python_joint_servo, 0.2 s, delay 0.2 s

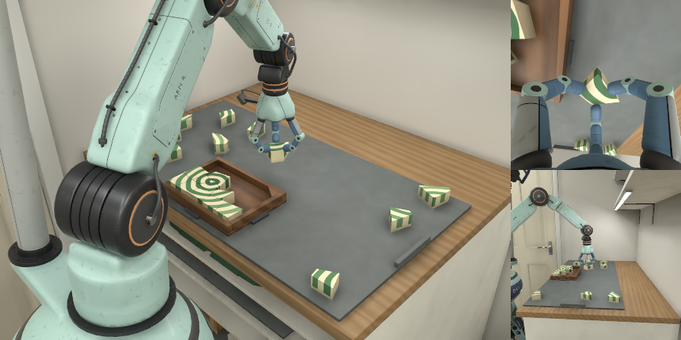R joints -21 37 90 -3 49 36, 517 196 970, 1 -1 -100, 97 -23 1, 37, tips 0 -26 133, 23 14 132, -23 14 133. Torso joints 313. Base. Camera -275 -591 1592, 58 63 -52, 73 -69 -3
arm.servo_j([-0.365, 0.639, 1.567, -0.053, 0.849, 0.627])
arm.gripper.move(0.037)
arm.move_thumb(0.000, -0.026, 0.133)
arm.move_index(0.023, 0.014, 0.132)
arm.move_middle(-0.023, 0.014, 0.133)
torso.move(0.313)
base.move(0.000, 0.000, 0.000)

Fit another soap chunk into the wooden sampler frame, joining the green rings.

arm.servo_j([-0.454, 0.441, 1.957, -0.075, 0.666, 0.005])
arm.gripper.move(0.022)
arm.move_thumb(0.000, -0.017, 0.128)
arm.move_index(0.013, 0.007, 0.126)
arm.move_middle(-0.013, 0.007, 0.127)
